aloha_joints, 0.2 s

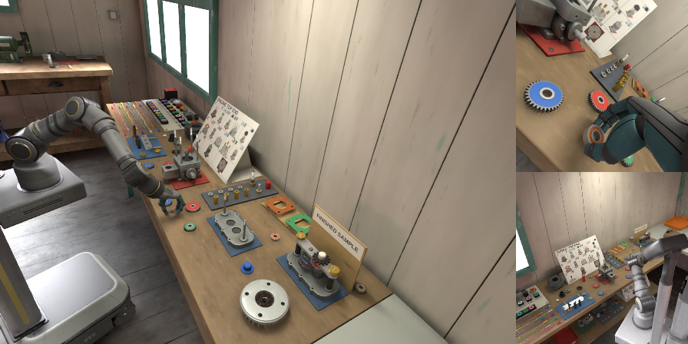R joints 43 52 -43 81 80 59 -96, 312 -478 32, 0 0 -100, 95 -33 0, 25, tips 13 20 105, 20 58 105, 5 58 105. Torso joints 460. Base. Camera -183 -1223 726, 69 52 -51, 64 -77 8
[0.754, 0.905, -0.754, 1.418, 1.402, 1.023, -1.683, 0.31, 0.013, 0.020, 0.105, 0.020, 0.058, 0.105, 0.005, 0.058, 0.105, 0.460, 0.000, 0.000, 0.000]

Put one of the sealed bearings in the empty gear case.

[0.674, 0.782, -0.794, 1.461, 1.304, 1.077, -1.636, 0.13, 0.014, 0.030, 0.103, 0.019, 0.053, 0.104, 0.005, 0.053, 0.104, 0.460, 0.000, 0.000, 0.000]
